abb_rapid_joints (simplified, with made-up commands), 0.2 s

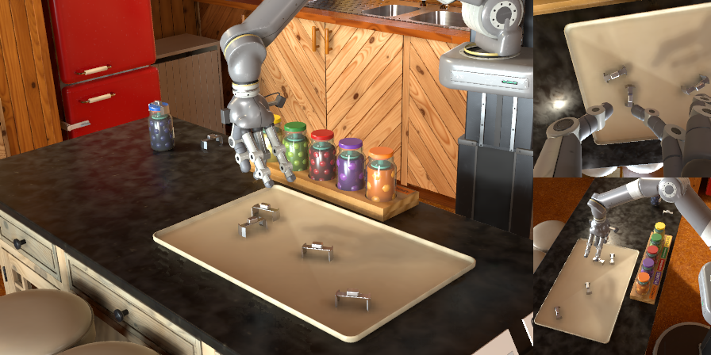R joints 44 56 23 73 -41 67 -102, 642 -334 152, -1 1 -100, 38 92 0, 30, tips 0 -28 176, 30 117 164, 0 25 178, -30 123 159. Torso joints 922. Base. Camera 1980 683 816, -75 -55 -38, -57 82 -5
MoveAbsJ [43.6,55.5,23.4,72.8,-41.3,66.8,-102.2], v10, fine, tool0;
g_MoveTo 29.7;
Set_thumb [0.0,-27.5,175.6];
Set_index [30.3,116.7,164.0];
Set_middle [0.0,25.5,178.3];
Set_ring [-30.3,122.9,158.7];
Set_torso [922.1];
Set_base [0.0,0.0,0.0];

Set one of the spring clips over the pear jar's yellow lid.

MoveAbsJ [41.5,59.4,23.4,69.7,-42.0,65.6,-103.1], v200, fine, tool0;
g_MoveTo 29.9;
Set_thumb [0.0,-26.6,174.8];
Set_index [30.3,121.4,159.5];
Set_middle [0.0,25.9,178.4];
Set_ring [-30.3,125.2,156.7];
Set_base [0.1,0.0,0.0];
